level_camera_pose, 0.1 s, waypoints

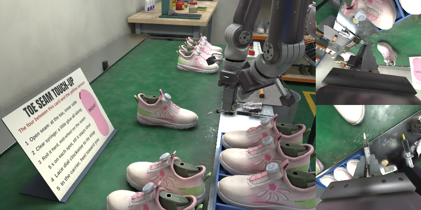R 229 415 798, -3 100 -8, 61 8 79, 16. L 242 332 709, -9 76 64, -93 17 -33, 0. Base. Camera 512, 0 46 89, 100 0 0
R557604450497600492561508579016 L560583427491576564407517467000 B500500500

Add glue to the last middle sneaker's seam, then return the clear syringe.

R561606451489599497555509583000 L560582428492576564405514472000
